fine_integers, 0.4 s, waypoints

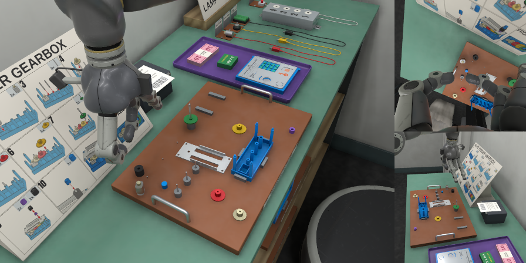R 497 639 160, -6 9 -99, 55 -83 -10, 22, tips 0 -24 158, 30 125 157, 0 21 160, -30 125 157. Camera 82 857 624, 51 -50 -70, -73 -68 -5
49707,63857,16009,-29102,-8815,465,2239,0,-2433,15814,3034,12461,15686,0,2136,16016,-3034,12464,15683

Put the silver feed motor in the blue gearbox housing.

49308,63599,7711,-29296,-8155,439,2200,0,-2425,15818,3034,12464,15724,0,2185,16049,-3034,12467,15722
